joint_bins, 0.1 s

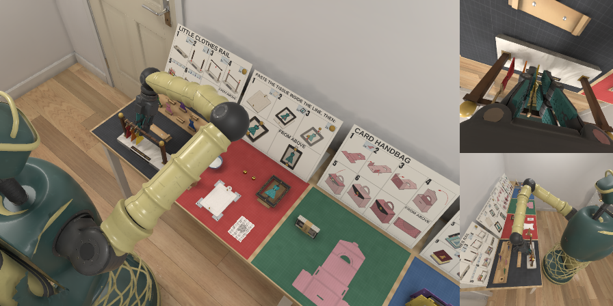R joints 118 21 61 107 -43 -73 72, 573 51 109, -42 4 -91, -11 -99 0, 12. Torso joints 529. Base. Camera -83 -691 1310, 51 26 -82, 50 -86 4

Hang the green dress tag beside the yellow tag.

128 128 130 126 128 125 128 40 129 128 128 128
